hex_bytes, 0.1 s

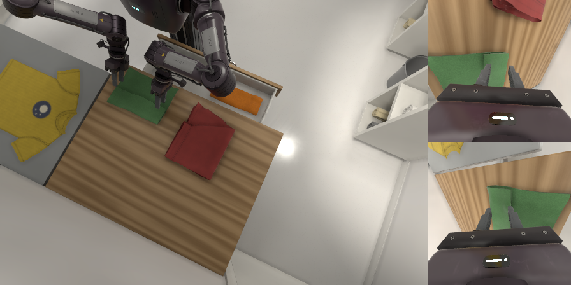R -441 1077 503, -24 82 -52, 34 58 74, 36. L -241 1077 397, -24 82 -52, -34 -57 -75, 39. Base. Camera 2011, 0 98 19, 100 0 0

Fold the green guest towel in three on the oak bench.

8068327DE7828137F6A478017CA7E38627F77F7A50800800800
